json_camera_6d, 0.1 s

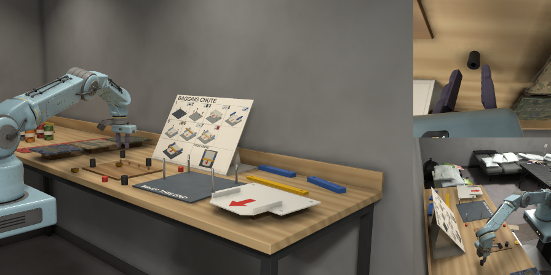R -371 30 1834, -1 99 15, -87 -8 49, 34. Base. Camera 379, 1 -99 -16
{"arm": {"position": [-0.371, 0.030, 1.834], "rotation": [-0.496, 0.129, -0.859, -0.868, -0.083, 0.489], "gripper": 0.034}, "base": [0.000, 0.000, 0.000]}

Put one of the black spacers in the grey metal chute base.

{"arm": {"position": [-0.370, 0.031, 1.834], "rotation": [-0.497, 0.130, -0.858, -0.868, -0.083, 0.490], "gripper": 0.034}, "base": [0.000, 0.000, 0.000]}
